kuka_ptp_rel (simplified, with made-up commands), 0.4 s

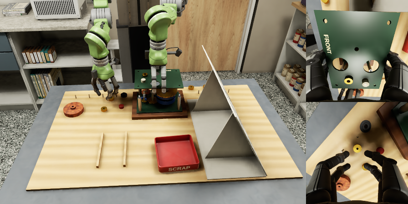R joints 1 -15 66 52 47 -129 1, 498 -204 61, -1 0 -100, 71 70 0, 35, tips 18 -26 146, 18 26 146, -18 26 146, -18 -26 147. L joints -21 10 66 28 49 -132 -116, 555 15 140, -1 0 -100, 100 -10 -1, 126, tips 19 74 145, 18 -76 144, -18 -76 144, -18 73 145. Torso joints 795. Base. Camera 1405 -113 698, -78 10 -61, 14 99 -2

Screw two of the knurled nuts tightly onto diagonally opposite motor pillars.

R: PTP_REL {A1 -0.20, A2 0.04, A3 0.02, A4 -0.08, A5 -0.02, A6 0.04, A7 0.18}
R: GRIP(35.8)
L: PTP_REL {A1 0.18, A2 -0.32, A3 0.22, A4 0.15, A5 0.06, A6 -0.09, A7 -0.11}
L: GRIP(118.9)
